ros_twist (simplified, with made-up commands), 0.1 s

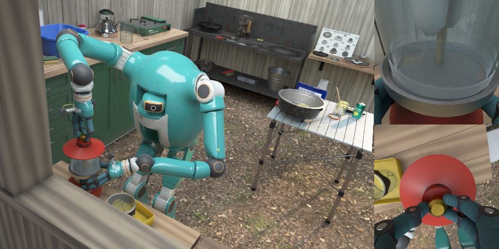R 523 -21 270, -1 0 -100, -24 -97 0, 19, tips 0 -19 146, 12 17 146, -12 17 147. L 522 -19 83, 62 -74 -26, -77 -64 -1, 76, tips 0 47 145, 12 -42 147, -12 -51 147. Base. Camera 1249 728 912, -79 -38 -48, -49 86 13

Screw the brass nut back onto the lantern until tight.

right_twist: {linear: {x: 0.004, y: -0.003, z: 0.000}, angular: {x: -0.01, y: 0.00, z: 0.09}}
right_gripper: {position: 0.022}
right_thumb: {thumb_x: 0.000, thumb_y: -0.017, thumb_z: 0.002}
right_index: {index_x: 0.000, index_y: 0.014, index_z: 0.002}
right_middle: {middle_x: 0.000, middle_y: 0.016, middle_z: 0.002}
left_twist: {linear: {x: 0.000, y: 0.000, z: 0.000}, angular: {x: 0.00, y: 0.00, z: 0.00}}
left_gripper: {position: 0.062}
left_thumb: {thumb_x: 0.000, thumb_y: 0.000, thumb_z: 0.000}
left_index: {index_x: 0.000, index_y: 0.000, index_z: 0.000}
left_middle: {middle_x: 0.000, middle_y: 0.000, middle_z: 0.000}
cmd_vel: {linear: {x: 0.000, y: 0.000}, angular: {z: 0.00}}
